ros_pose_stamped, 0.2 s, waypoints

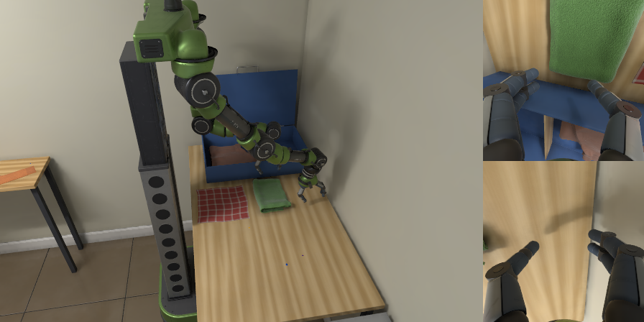R 605 -58 837, 36 0 -93, 93 0 36, 76, tips 0 -47 146, 12 45 147, -12 46 147. L 425 134 886, 26 0 -97, -97 0 -26, 75, tips 0 47 146, 12 -45 147, -12 -46 147. Base. Camera 64 -1236 1963, 12 80 -59, 99 -16 -1
right_pose: {position: {x: 0.6050, y: -0.0582, z: 0.8374}, orientation: {x: 0.696, y: 0.695, z: 0.128, w: 0.128}}
right_gripper: {position: 0.0755}
right_thumb: {thumb_x: 0.0000, thumb_y: -0.0471, thumb_z: 0.1456}
right_index: {index_x: 0.0115, index_y: 0.0454, index_z: 0.1468}
right_middle: {middle_x: -0.0115, middle_y: 0.0456, middle_z: 0.1471}
left_pose: {position: {x: 0.4254, y: 0.1338, z: 0.8857}, orientation: {x: -0.702, y: 0.701, z: -0.092, w: 0.090}}
left_gripper: {position: 0.0754}
left_thumb: {thumb_x: 0.0000, thumb_y: 0.0470, thumb_z: 0.1456}
left_index: {index_x: 0.0115, index_y: -0.0454, index_z: 0.1468}
left_middle: {middle_x: -0.0115, middle_y: -0.0455, middle_z: 0.1470}
base: {forward: 0.0000, left: 0.0000, turn_left: 0.000}

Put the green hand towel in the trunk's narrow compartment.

right_pose: {position: {x: 0.6010, y: -0.0592, z: 0.8383}, orientation: {x: 0.687, y: 0.705, z: 0.128, w: 0.125}}
right_gripper: {position: 0.0767}
right_thumb: {thumb_x: 0.0000, thumb_y: -0.0474, thumb_z: 0.1456}
right_index: {index_x: 0.0115, index_y: 0.0458, index_z: 0.1468}
right_middle: {middle_x: -0.0115, middle_y: 0.0459, middle_z: 0.1471}
left_pose: {position: {x: 0.4249, y: 0.1340, z: 0.8820}, orientation: {x: -0.702, y: 0.701, z: -0.091, w: 0.088}}
left_gripper: {position: 0.0760}
left_thumb: {thumb_x: 0.0000, thumb_y: 0.0473, thumb_z: 0.1456}
left_index: {index_x: 0.0115, index_y: -0.0458, index_z: 0.1469}
left_middle: {middle_x: -0.0115, middle_y: -0.0459, middle_z: 0.1470}
base: {forward: 0.0001, left: -0.0002, turn_left: 0.000}
